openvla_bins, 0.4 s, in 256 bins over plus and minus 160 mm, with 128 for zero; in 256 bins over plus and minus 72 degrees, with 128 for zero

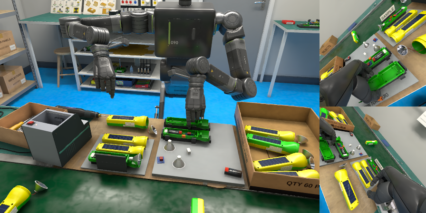R -189 -52 909, 0 87 50, 33 47 -82, 5, tips 15 33 125, 16 61 126, 6 44 74, -10 40 66, -21 39 60. L 123 57 959, 2 82 58, 14 -57 81, 31, tips 15 -15 124, 15 -78 125, 6 -43 74, -10 -40 64, -21 -39 58. Camera 1322, 1 -87 -50

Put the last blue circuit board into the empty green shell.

128 128 128 128 128 128 14 128 128 128 128 128 128 128 128 128 128 128 128 128 128 128 128 119 123 128 128 127 83 128 128 128 128 128 128 128 128 128 128 128 130 128 128 128
